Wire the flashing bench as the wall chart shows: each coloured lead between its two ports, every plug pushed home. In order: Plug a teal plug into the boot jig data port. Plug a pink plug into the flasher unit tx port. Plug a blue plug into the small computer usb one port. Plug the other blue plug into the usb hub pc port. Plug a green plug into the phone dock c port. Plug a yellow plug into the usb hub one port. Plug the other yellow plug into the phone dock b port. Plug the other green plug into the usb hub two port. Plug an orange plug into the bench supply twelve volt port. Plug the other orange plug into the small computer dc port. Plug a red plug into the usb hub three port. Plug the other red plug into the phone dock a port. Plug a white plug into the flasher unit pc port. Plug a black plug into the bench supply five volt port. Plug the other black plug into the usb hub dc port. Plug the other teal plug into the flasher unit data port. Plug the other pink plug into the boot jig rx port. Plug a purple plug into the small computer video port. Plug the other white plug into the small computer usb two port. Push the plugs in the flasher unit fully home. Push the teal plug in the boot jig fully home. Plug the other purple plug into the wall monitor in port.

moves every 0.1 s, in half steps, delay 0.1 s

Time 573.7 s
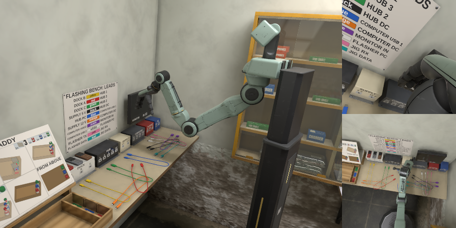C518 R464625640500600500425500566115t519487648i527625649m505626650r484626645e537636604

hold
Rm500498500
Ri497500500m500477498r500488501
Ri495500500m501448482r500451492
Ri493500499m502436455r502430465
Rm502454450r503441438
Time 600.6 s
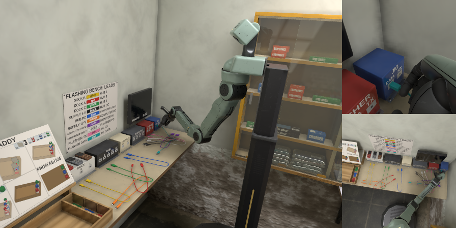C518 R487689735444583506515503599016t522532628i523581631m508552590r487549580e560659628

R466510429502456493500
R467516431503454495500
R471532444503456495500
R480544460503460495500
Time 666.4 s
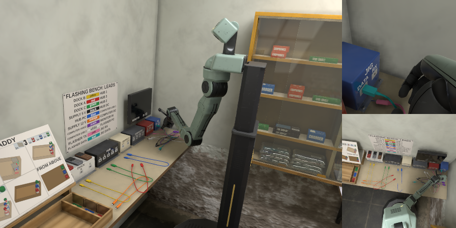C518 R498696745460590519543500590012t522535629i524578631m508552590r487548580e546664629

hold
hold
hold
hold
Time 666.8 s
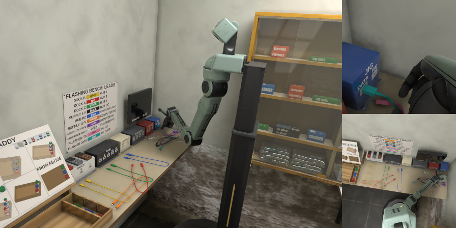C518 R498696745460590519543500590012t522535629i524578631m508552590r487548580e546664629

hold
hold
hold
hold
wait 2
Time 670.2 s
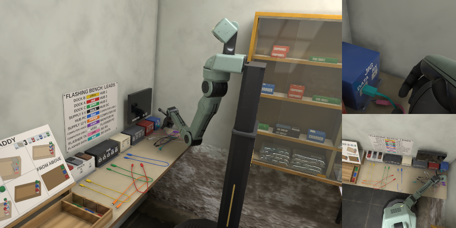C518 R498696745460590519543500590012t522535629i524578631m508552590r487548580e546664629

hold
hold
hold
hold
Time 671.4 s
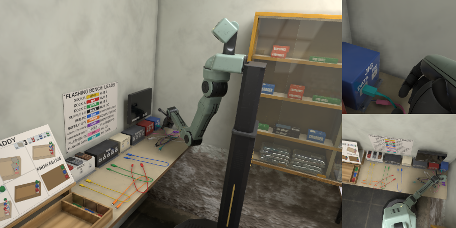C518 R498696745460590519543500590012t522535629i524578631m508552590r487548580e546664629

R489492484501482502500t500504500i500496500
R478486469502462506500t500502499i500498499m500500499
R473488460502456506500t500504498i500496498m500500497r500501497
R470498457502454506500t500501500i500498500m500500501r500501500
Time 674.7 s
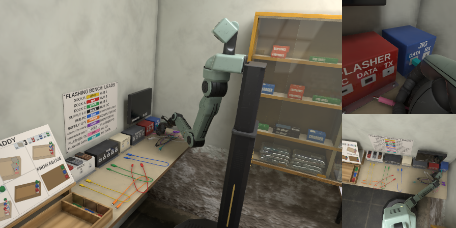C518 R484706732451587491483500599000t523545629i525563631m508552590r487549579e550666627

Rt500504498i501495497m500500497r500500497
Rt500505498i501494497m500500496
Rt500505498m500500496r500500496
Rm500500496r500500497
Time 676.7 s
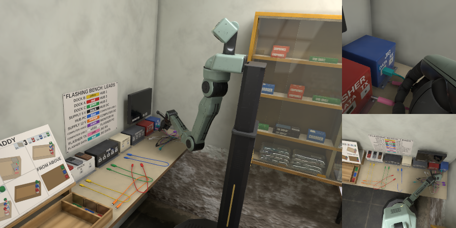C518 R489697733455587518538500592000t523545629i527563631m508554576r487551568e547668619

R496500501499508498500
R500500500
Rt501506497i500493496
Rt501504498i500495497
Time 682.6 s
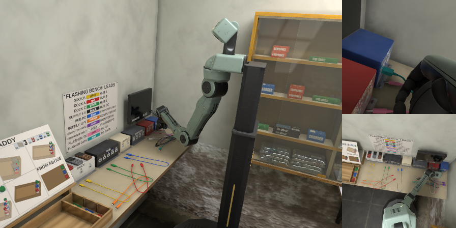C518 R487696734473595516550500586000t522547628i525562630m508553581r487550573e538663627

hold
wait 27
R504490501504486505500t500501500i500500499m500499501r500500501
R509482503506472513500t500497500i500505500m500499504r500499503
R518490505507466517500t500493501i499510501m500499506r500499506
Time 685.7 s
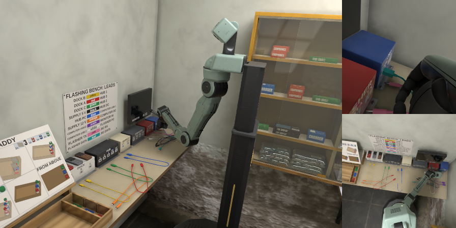C518 R487695734469594515544500590000t522547628i525563630m508553582r487550573e539664627

R523502508508466519500t500492501i498511501m500500506r500499506
R516516506506466519500m500500503
R507520504505470517500m500501502
R504516501503482511500
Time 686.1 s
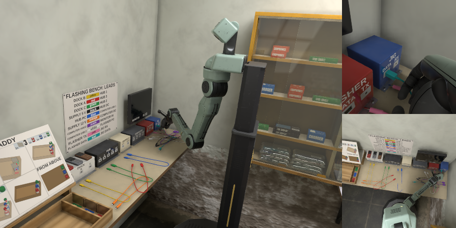C518 R490696735454589509520501598005t522539629i524574631m508552588r487549580e548667623

hold
hold
hold
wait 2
R480522502500498500500
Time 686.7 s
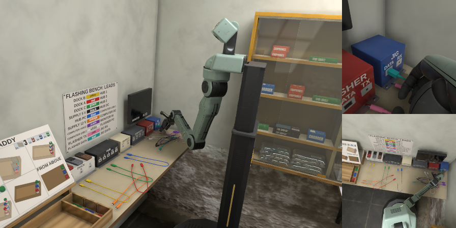C518 R490697735451587507515500599007t522538629i524575631m508553589r487549580e550667622

R464544505500496500500
R472544504
R490530501
R498518499
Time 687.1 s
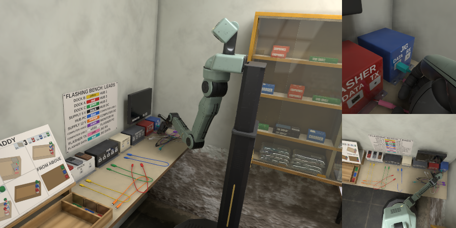C518 R486704736451587506513500599007t522538629i524575631m508553589r487549580e548667623

Ri500499499
Ri500498499
hold
hold
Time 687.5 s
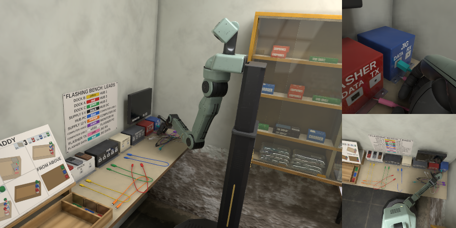C518 R486705736451587508513499599007t522538629i524575631m508553589r487548580e548667623

Rt500501500
Rt500502500i500497500
Rt500504500i501495500
Rt500504500
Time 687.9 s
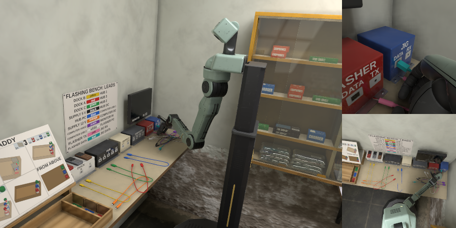C518 R486705736451587508513499599006t522539629i524574631m508553589r487548580e548667623

Ri501495500
Rt500503500i501495500
Rt500503500i500494500
Rt500504500i500494500
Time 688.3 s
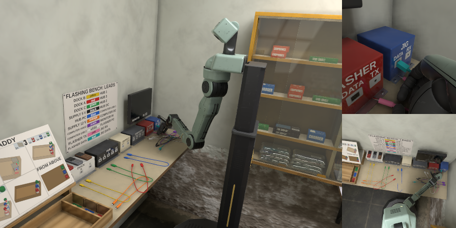C518 R486705736451587508514499599000t522543629i525570631m508553589r487548580e548667623

Rt500504500i501494499
Rt500504500i501494499
Rt500499499i500499499
Rt500502498i500496498m500500499r500500499
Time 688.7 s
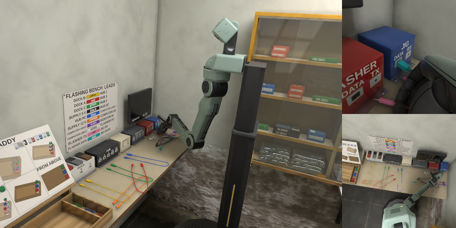C518 R486705736451587507513499599000t522546629i525564632m508553589r487549580e548667623

Rt500505497i501494496m500500496r500500496
Ri501494497
R499506498m500500496r500500496
R499498498i501495497m500500496r500500497
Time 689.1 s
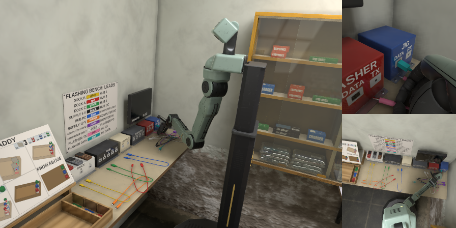C518 R485705736451587507513499599000t522545629i525563631m508553586r486549577e548667623

R499488498m500500496r500500497
R499472498t501505498m500500496r500500497
R501462498498504501500t501503499i501497498m500500496r500501497
R512464490499520498500t500503499m500500498
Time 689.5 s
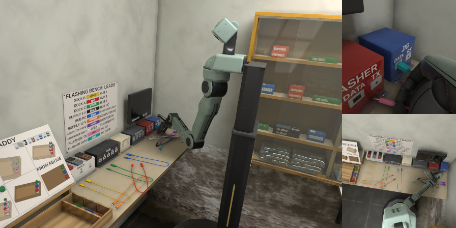C518 R485703736451587506513500599000t522546629i525563631m508553581r486549573e548667623

R518476484499538496500m500500501
R507488489498546494500r500500501
R495494497498546494500
R492500502499530496500
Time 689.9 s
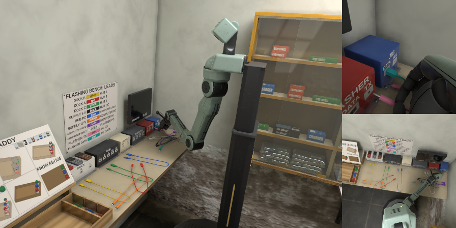C518 R488697734455588517536500593000t522546629i525563631m508553580r486550571e547667621

Rt500504498i500496498
R500500500r500500499
Rt500503499i500497499
Rr500500501
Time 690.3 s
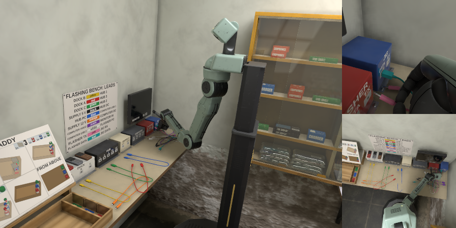C518 R488697734459589522548500588000t522546629i525563631m508553581r486550572e544667622

Rt501503499i501497498m500500501r500500501
hold
hold
R499500498
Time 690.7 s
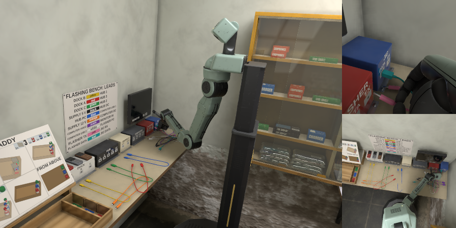C518 R487697734459589522548500588000t522546629i525563631m508553582r486550573e544667622

hold
hold
hold
R500500500493498492500
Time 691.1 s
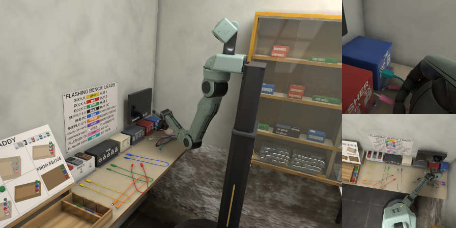C518 R487697734459589522548500588000t522546629i525563631m508553582r486550573e544667622

R501502498489498483500
R501500498487496479500
R501500498489496478500
R496500501494498487500
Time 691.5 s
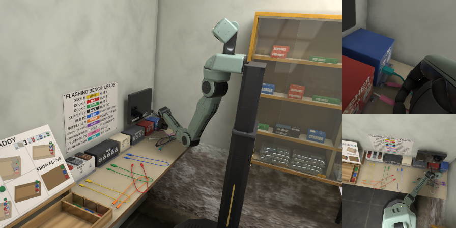C518 R488697733471594515546501589000t522546629i525563631m508553582r486550573e541665625

R489500505
R491500505498500499500
hold
R500500500500500500500
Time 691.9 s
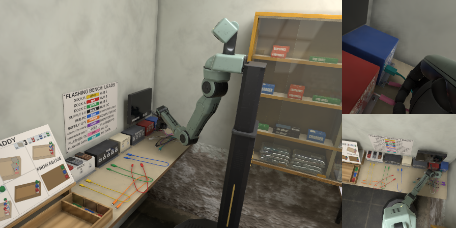C518 R487698734475596512546501589000t522546629i525563631m508553582r486550573e538663628

R499500498
hold
R498498501
R496496501499496498500
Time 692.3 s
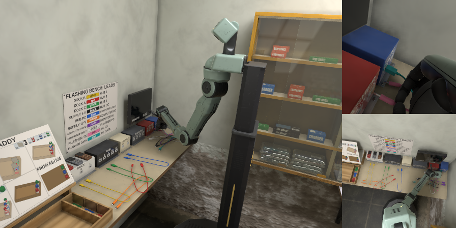C518 R487698734474596512546501589000t522546629i525563631m508553582r486550573e538663628

R498494501499496496500
R500496500499498498500
R496500501
R489500505
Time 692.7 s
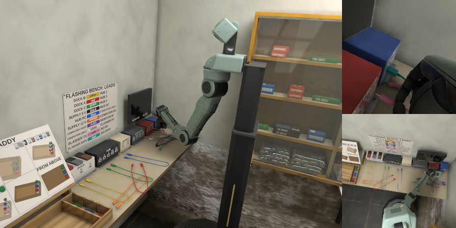C518 R486697734476596511544500590000t522546629i525563631m508553582r486550573e538663629

R489500505
hold
R498498501
hold
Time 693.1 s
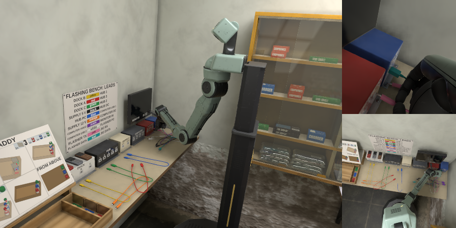C518 R485697735476596511544500590000t522546629i525564631m508553582r486550573e537662630

hold
R492498502t500504498i500496498
R489498505t501506497i501494497m500500499r500500499
R485498506t501508495i501492495m500500497r500501497
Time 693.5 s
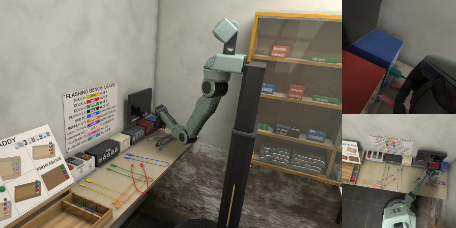C518 R484697735476596511544500590000t521546629i525564631m508553582r486550573e536662630

R483498507t502509495i502491494
R481498506t502510495i502490494m500500497r500501497
R477498507m500501497r500501498
R474498510r500501498
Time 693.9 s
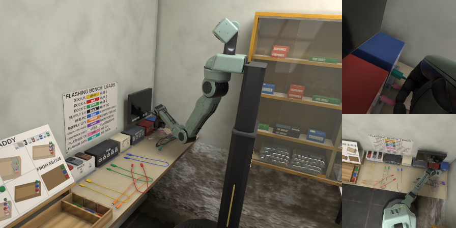C518 R483697736476596511544500590000t521546629i525564631m508553578r486551569e535661631

R472496510
R471496509
R477500507
hold
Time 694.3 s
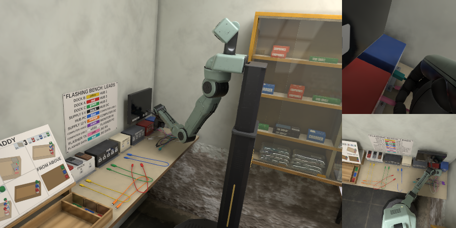C518 R482696736476596511545501589000t521546629i525564632m508554576r486552568e534660632

hold
R489500503t501506497i501493496
R496500501t500501499i500498499
R498502501t500499500i500501500
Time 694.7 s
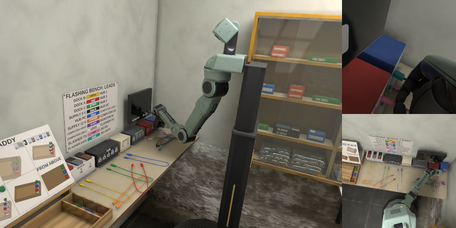C518 R482696736475596512544500590000t521546629i525564632m508554576r486552568e534661632

hold
Rt500498500i500501500
R496500501t500498500i500502500
Rt500496500i499505500
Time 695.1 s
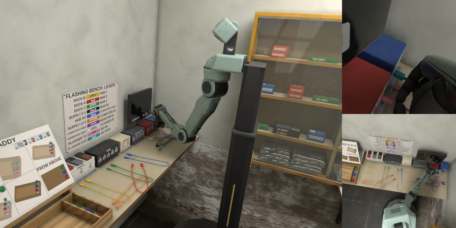C518 R482696736476596512544500590000t521545629i525565631m508554576r486552568e535661631

Rt501493500i499511500m500499505r500498504
Ri499511500m500500507r500499506
Rt501497500i500505499m500500507r500499506
R499500498m499500507r500499507
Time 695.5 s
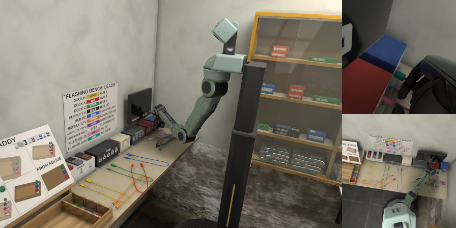C518 R482696736476596512544500590007t522538629i524576631m508554582r486550572e535661631

Ri500498500m499499506
Rr500499505
hold
Rm500500501
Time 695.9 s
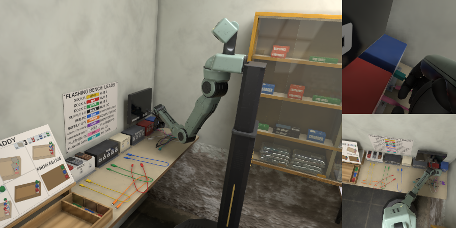C518 R482696736476596512544500590006t522538629i524574631m508553589r486549579e535661631

hold
hold
hold
hold
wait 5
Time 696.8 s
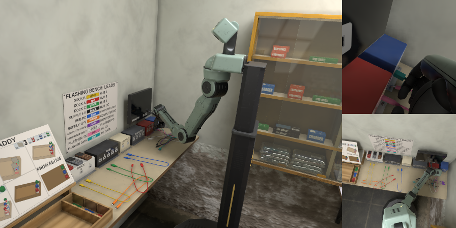C518 R482696736476596512544500590006t522538629i524574631m508553589r486549580e535661631

hold
hold
hold
hold
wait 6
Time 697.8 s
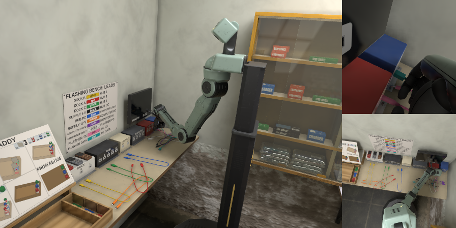C518 R482696736476596512544500590006t522538629i524574631m508553589r486549580e535661631

hold
hold
hold
hold
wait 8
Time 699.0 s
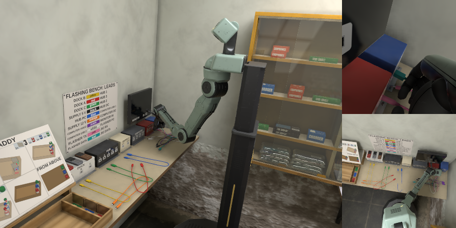C518 R482696736476596512544500590006t522538629i524574631m508553589r486549580e535661631

hold
hold
hold
hold
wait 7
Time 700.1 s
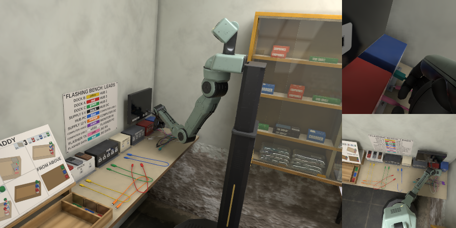C518 R482696736476596512544500590006t522538629i524574631m508553589r486549580e535661631

hold
hold
hold
hold
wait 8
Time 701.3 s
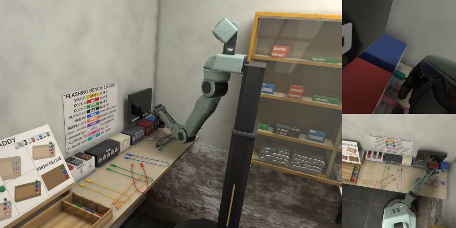C518 R482696736476596512544500590006t522538629i524574631m508553589r486549580e535661631

hold
hold
hold
hold
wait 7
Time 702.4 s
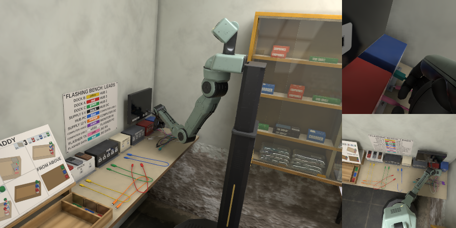C518 R482696736476596512544500590006t522538629i524574631m508553589r486549580e535661631

hold
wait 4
R500498500
R504486499
R508470498
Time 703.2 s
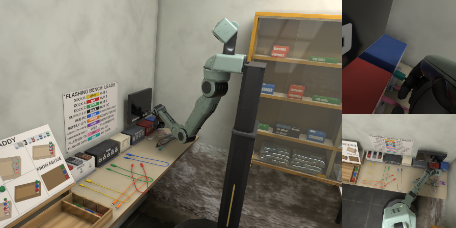C518 R482696736476596511544500590006t522538629i524574631m508553589r486549580e535661631

R518456490
R523452479
R504470443501498502500
R477492409501496504500
